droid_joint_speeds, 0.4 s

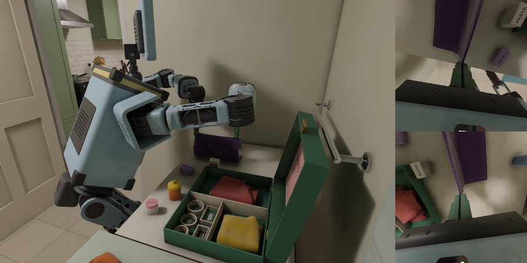R joints 133 51 -102 103 -80 87 -73, 507 -270 971, 0 1 -100, 83 56 1, 2. L joints 131 -2 -97 96 -77 81 41, 389 -95 955, 0 0 -100, -82 -58 0, 3. Torso joints 396. Base. Camera -239 -1013 1389, 53 77 -36, 82 -57 0

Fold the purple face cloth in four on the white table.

[-0.09, 0.15, -0.04, 0.18, -0.11, -0.09, 0.03, 1.00, -0.08, -0.09, -0.07, 0.05, -0.09, -0.09, 0.14, 0.95, 0.000, 0.000, 0.000, 0.000]
